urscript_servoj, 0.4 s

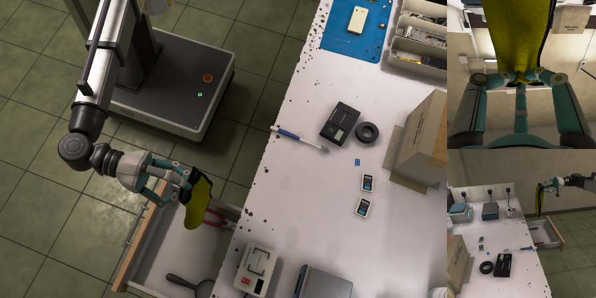R joints 75 134 134 85 -80 -149, 480 -662 499, 99 8 -9, -3 87 50, 7, tips 0 -17 143, 15 6 143, -1 -1 145. Torso joints 531. Camera 637 -836 1242, -14 35 -93, 93 36 0
servoj([1.3054, 0.134, 0.134, 1.4782, -1.3893, -2.6012])
rq_move(243)
set_thumb([0.000, -0.017, 0.143])
set_index([0.015, 0.006, 0.143])
set_middle([-0.001, -0.001, 0.145])
set_torso([0.531])

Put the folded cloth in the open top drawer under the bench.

servoj([1.4328, 0.147, 0.147, 1.4809, -1.4577, -2.6079])
rq_move(227)
set_thumb([0.000, 0.001, 0.132])
set_index([-0.012, -0.007, 0.125])
set_middle([0.028, -0.016, 0.116])
